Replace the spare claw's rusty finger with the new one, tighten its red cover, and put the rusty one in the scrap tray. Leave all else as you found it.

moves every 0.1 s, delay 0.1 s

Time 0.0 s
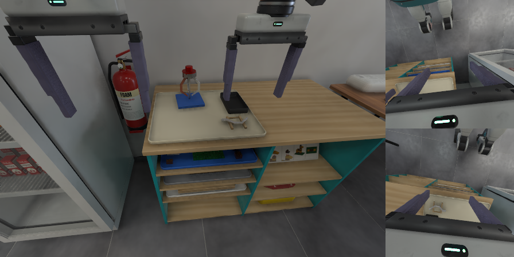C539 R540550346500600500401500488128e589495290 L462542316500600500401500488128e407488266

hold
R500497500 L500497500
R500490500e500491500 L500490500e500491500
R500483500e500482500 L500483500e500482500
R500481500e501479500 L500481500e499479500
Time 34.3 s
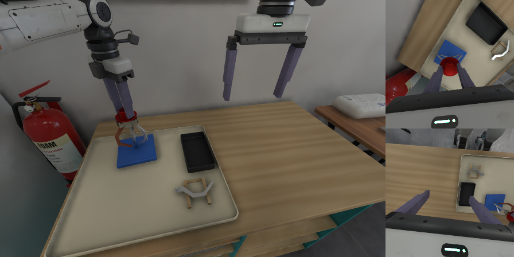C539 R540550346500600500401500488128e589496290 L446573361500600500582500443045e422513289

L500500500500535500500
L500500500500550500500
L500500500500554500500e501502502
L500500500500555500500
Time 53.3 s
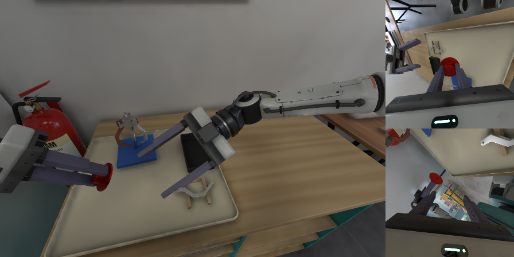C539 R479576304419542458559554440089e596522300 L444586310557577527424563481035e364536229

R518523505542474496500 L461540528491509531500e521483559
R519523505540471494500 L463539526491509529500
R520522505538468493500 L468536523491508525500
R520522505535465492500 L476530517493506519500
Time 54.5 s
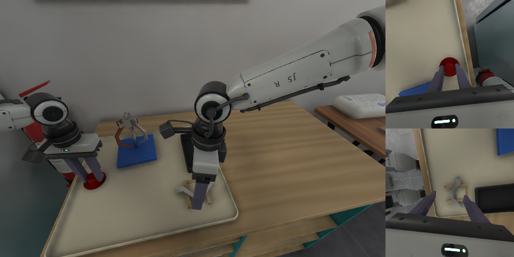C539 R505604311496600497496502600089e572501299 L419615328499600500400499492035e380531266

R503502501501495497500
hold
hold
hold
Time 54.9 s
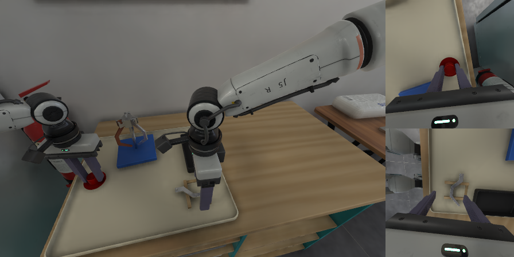C539 R507605312500600500487500599089e571501299 L419615328499600500400499492035e380530266

L500500500500500500500
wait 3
R499502501500500500460 L500500500500500500521
R498506503500499500460
R498512504500499500460
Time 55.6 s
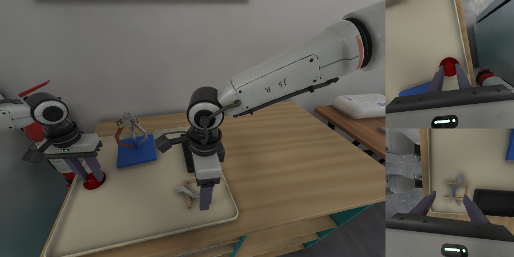C539 R506605312500600500488500599089e571501300 L419615328499600500400499492035e380530266

R498516503
R499518501501500500464
R500518500
R499514500
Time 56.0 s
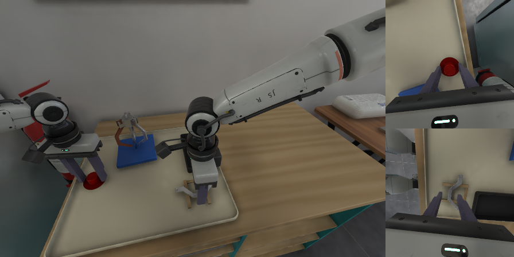C539 R506612313500600500487500599049e568505302 L419615328499600500400499492056e380530266

R500509501
R500504500
R500501500
hold
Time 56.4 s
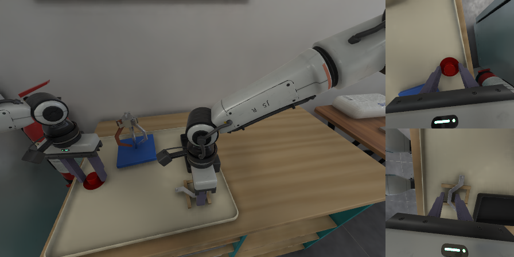C539 R506616313500600500487500599034e567507303 L419615328499600500400499492056e380530266

hold
hold
hold
R500500500500500500466
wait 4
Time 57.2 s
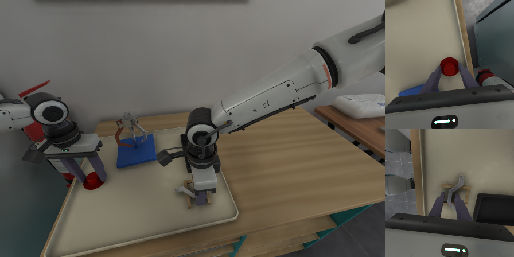C539 R506616313500600500487500599023e567507303 L419615328499600500400499492056e380530266

hold
R500498500 L500498500
R500495500 L501494500500500499500
R500489500500500501500 L502486500500502499500
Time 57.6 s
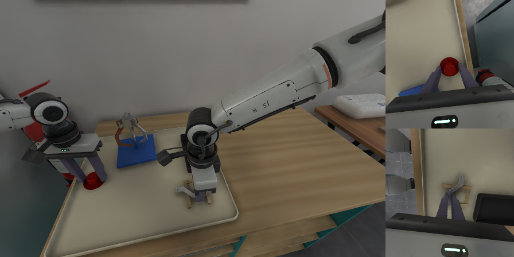C539 R506616313500600500487500599010e567507303 L419615327499600500400499492056e380530266

R499483499499500502500 L503477499500504499500
R497478497498500508500 L509471497501511497500
R494473495497500516500 L519469494503524494500
R492468493495500523500e556506487 L528469490505535492500e494493490
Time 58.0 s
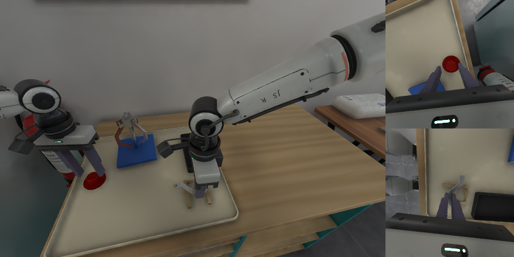C539 R505609313494600499487500599010e573504301 L422606327502600501400502501056e380528264

R490465491494500528500e564517484 L534469489506543490500e495494491
R489463490494499531500e565528481 L537469488508547489500e495498492
R490463491494499531500 L538469487511548490500e496499493
R492468493494500526500 L538468487514547490500e496499493
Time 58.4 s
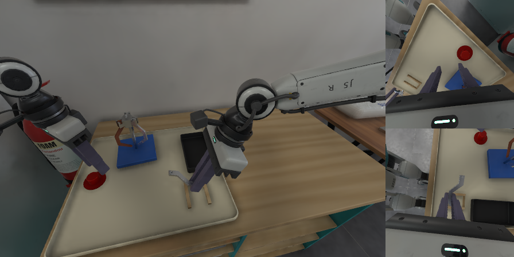C539 R501594309455589492486502599010e600511294 L436592322518598504421512560056e377526260

R495477496496500518500 L537468488516546491500
R497487498498500510500 L537469488518546491500
R499496499499500504500 L537469487520545491500
L537468487522544492500e499501499
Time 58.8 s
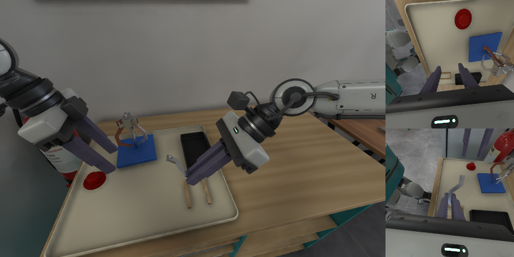C539 R498583307432572487485504599010e613522288 L453577317536593508482498598056e376526258

R500500500 L537468487524543493500e501498501
L537473488526542493500
L537483488528540493500
L536497488529538493500
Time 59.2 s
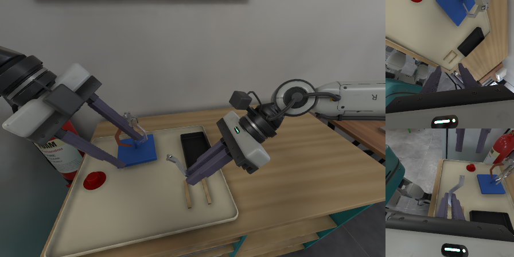C539 R498583307431571486485504599010e613522288 L469564311553584511543462582056e376526259

L534511488530536494500
L528517490526529495500e498518500
L520514493518520496500e498511499
L511508496511511497500e498508498
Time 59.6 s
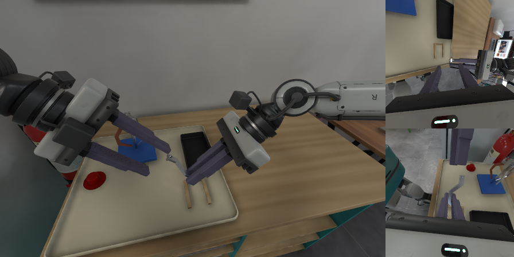C539 R498583307431571486485504599010e613522288 L484566306566573514569433527056e376534260

L504503499
L500500500501501500500
L500500500
hold
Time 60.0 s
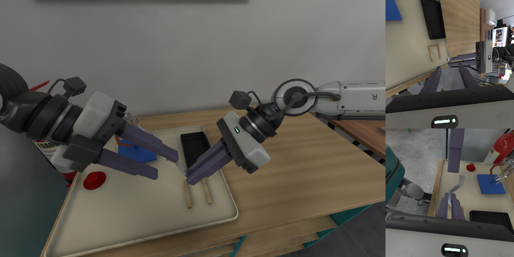C539 R498583307431571487485504599010e613522288 L487568305570570514569429513056e375536260

L501502500500500500472
L504505501
L509509502
L513513503499499500500
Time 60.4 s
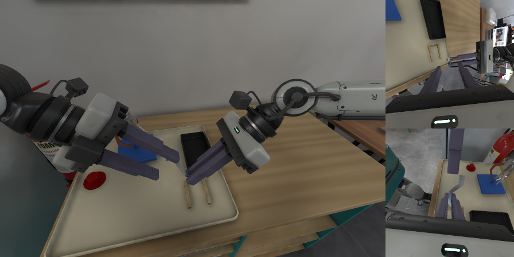C539 R498583307431571486485504599010e613522288 L488570305570570514569429513056e376536260

L516515504
L516516504
L514514503
L510511502
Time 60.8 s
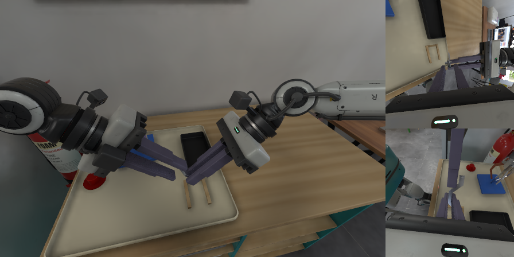C539 R498583307431571486485504599010e613522288 L494576306569571514569429514028e380538266

L506506501
hold
hold
hold
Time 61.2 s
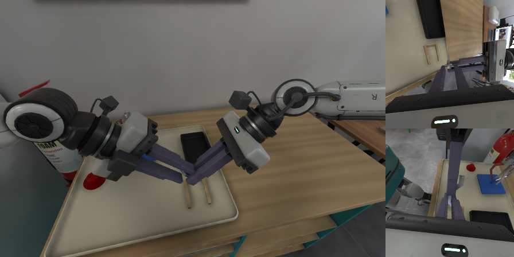C539 R498583307431571486485504599010e613522288 L497579307569571514569429514028e382539268

L500500500500500501472
hold
hold
hold
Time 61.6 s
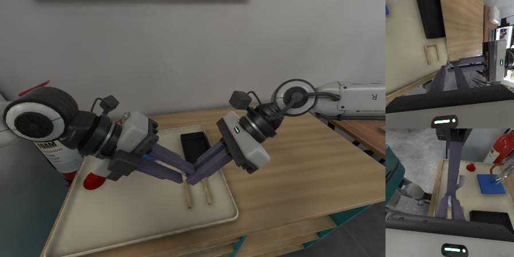C539 R498583307431571486485504599010e613522288 L497579307569571514570430514025e382539269

hold
R500500500
hold
hold
R500500500500500500524
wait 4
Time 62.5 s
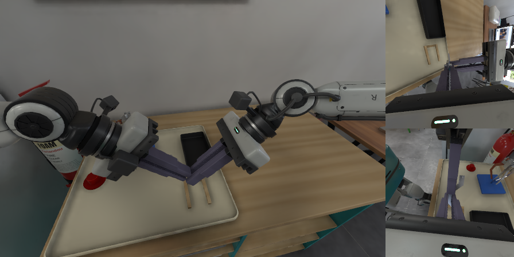C539 R498583307431571486485504599010e613522288 L497579307569571514570430514005e382539269

hold
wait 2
R501499500
R503496500
R507492501
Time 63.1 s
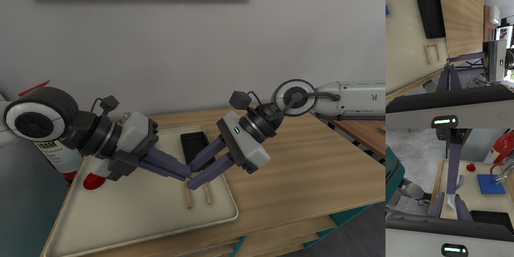C539 R499583307431571486485504599034e614522287 L497579307569571514570430514005e382539269

R511489502
R513486503
R514485503
R512488502
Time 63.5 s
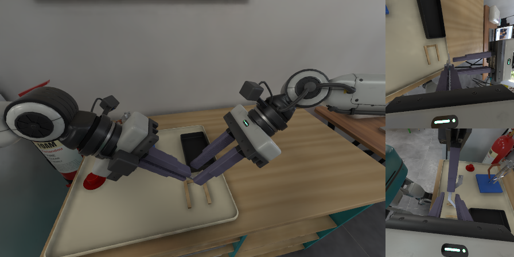C539 R503578307431571487485504599034e617522284 L497579307569571514570430514005e382539269

R508492502
R504495501
hold
hold
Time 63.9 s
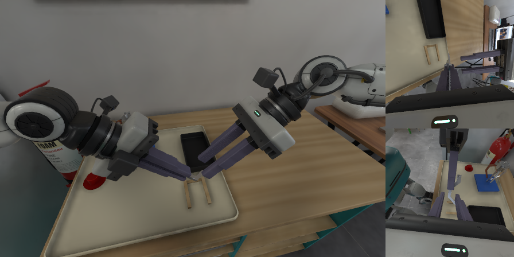C539 R507574308431571487485504599034e619522281 L497579307569571514570430514005e382539269

hold
R493502504507496501500 L490500501
R485504509515491501500 L479501503
R473506515525484500500e479491519 L463503505e480504472
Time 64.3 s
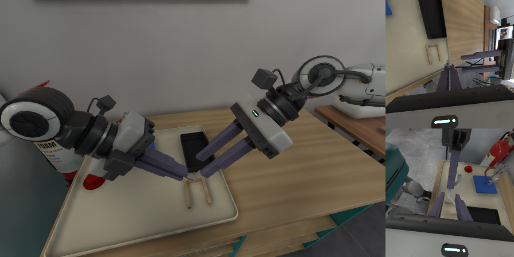C539 R504575310431572490478493597034e617522284 L493579307569571514570430514005e379540265

R463508521535477500500e472489524 L450504507e476504462
R458509524540474498500e466489526 L442505507e477505459
R457509525541473497500e460488525 L441505507e481504460
R456508525541472495500 L441505507e486504464
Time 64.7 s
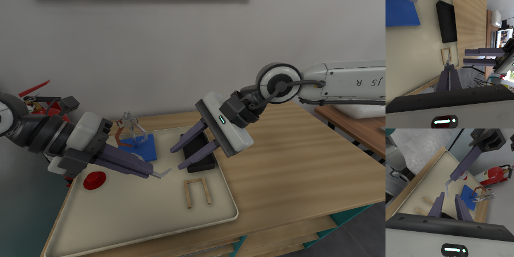C539 R488578319434575504449451570034e607518292 L472581310569571514569429514005e371541252

R457508526542472492500 L441505508e490502470
R457508526541472489500 L440505508e492500473
R457508526540472487500 L441505507e494499477
R457507526539472485500 L443505507
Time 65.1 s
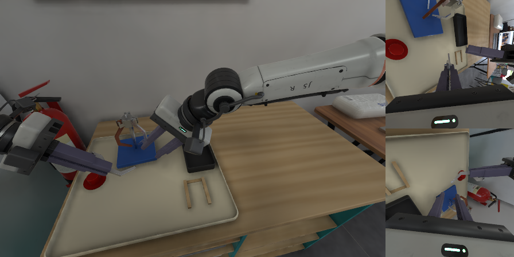C539 R469582330438576523423436503034e585512301 L445583313569571514569429514005e366542238

R458507526539473483500 L447505507
R459507525537474482500 L459504505
R462507523534476481500 L474502503
R471504518526482485500 L488500502
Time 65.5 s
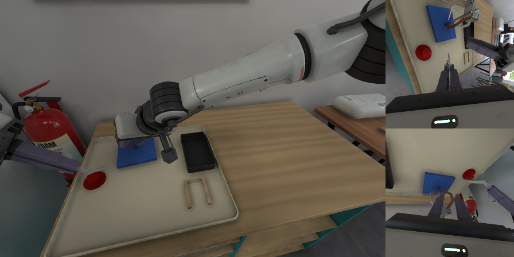C539 R450586340445573540423474442034e560509304 L424585316569571514569429514005e365543233

R481502513517488490500 L497500501500500500500
R492501508508495495500
hold
R500499500501500500500
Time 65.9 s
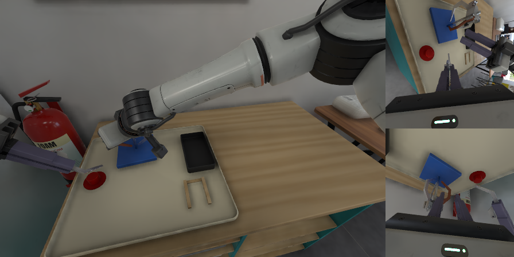C539 R443587345448571548431498428034e546508302 L423585316569571514570430514005e365543233

hold
L500500500
R500501500
R499503502
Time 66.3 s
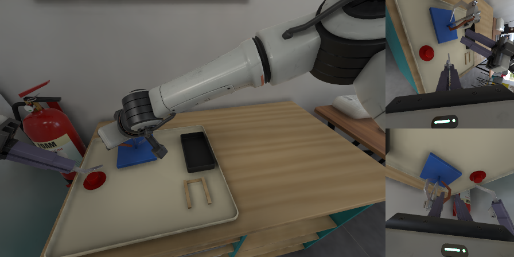C539 R443587345448570548431498428034e546508302 L423585316569571514570430514005e365543233

R496506504
R493509506
R491512508
R490513510
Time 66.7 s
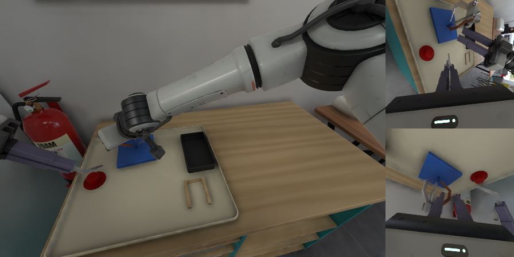C539 R441590347448571548431498428034e544510303 L423585316569571514570430514005e365543233

R491513509
R493510507500501500500
R495507504
R498503502
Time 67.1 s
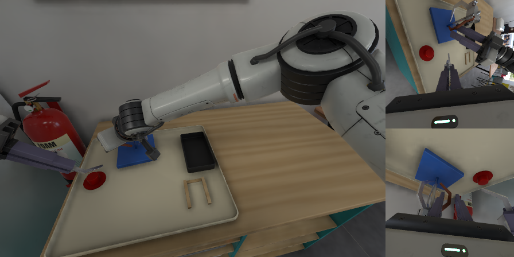C539 R437595350448571548430498428034e539516303 L423585316569571514570430514005e365543233

R499501501
hold
hold
R500499500500500500466
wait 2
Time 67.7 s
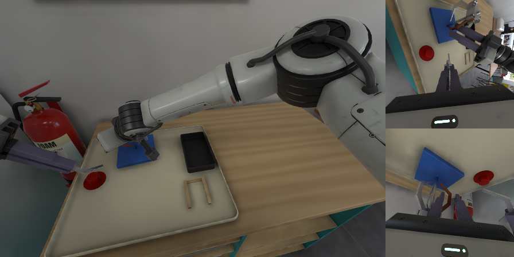C539 R437596351448571548430498428034e538517304 L423585316569571514570430514005e365543233

hold
hold
hold
hold
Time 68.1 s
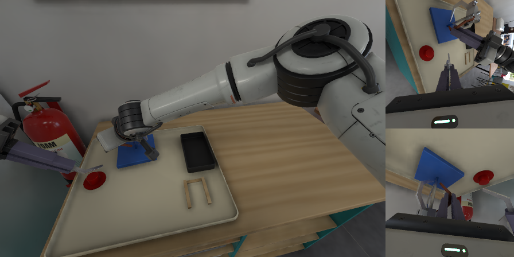C539 R437596351448571548430498428010e539517304 L423585316569571514570430514005e365543233

R500497500
R500494500
R500492500
R501492500
R500495500
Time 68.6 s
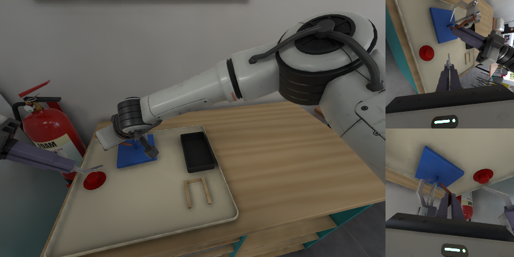C539 R437594351448571548430498428010e539516303 L423585316569571514570430514005e365543233

R500498500
hold
hold
R498499497
R494499494e493496496
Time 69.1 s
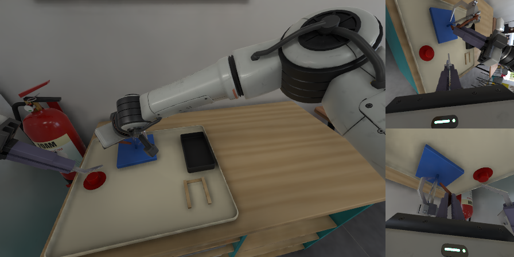C539 R437592350448571548430498428010e539515303 L423585316569571514570430514005e365543233

R489498489
R489498485 L500500501500499500500
R501499485 L503500507495495500500
R517500488 L506500514489489500500
